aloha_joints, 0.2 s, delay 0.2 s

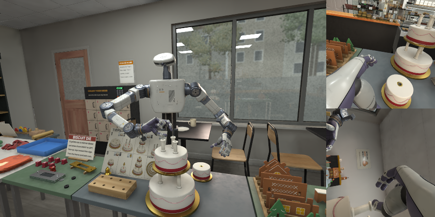R joints 67 36 -89 83 23 39 0, 615 20 323, 63 75 -23, -49 60 63, 29, tips 15 25 124, 24 68 125, 7 69 125, -10 40 66, -22 39 60. L joints -23 42 11 111 83 -37 8, 453 305 145, 21 -70 -69, -98 -15 -14, 96, tips 15 28 114, 21 -121 114, 4 -122 116, -12 -123 111, -28 -116 93. Torso joints 787. Base. Camera 1469 69 588, -98 -8 -16, -7 100 -4
[-0.399, 0.741, 0.188, 1.934, 1.442, -0.638, 0.139, 1.00, 0.015, 0.028, 0.114, 0.021, -0.121, 0.114, 0.004, -0.122, 0.116, -0.012, -0.123, 0.111, -0.028, -0.116, 0.093, 1.177, 0.633, -1.551, 1.443, 0.398, 0.678, 0.006, 0.30, 0.015, 0.025, 0.124, 0.024, 0.068, 0.125, 0.007, 0.069, 0.125, -0.010, 0.040, 0.066, -0.022, 0.039, 0.060, 0.787, 0.000, 0.000, 0.000]

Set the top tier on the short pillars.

[-0.244, 0.600, 0.052, 1.708, 1.569, -0.622, -0.030, 1.00, 0.015, 0.029, 0.113, 0.021, -0.122, 0.114, 0.004, -0.123, 0.116, -0.012, -0.124, 0.111, -0.028, -0.118, 0.091, 1.177, 0.633, -1.552, 1.445, 0.398, 0.678, 0.006, 0.31, 0.014, 0.024, 0.124, 0.024, 0.068, 0.125, 0.007, 0.069, 0.125, -0.010, 0.040, 0.066, -0.021, 0.039, 0.060, 0.787, 0.000, 0.000, 0.000]
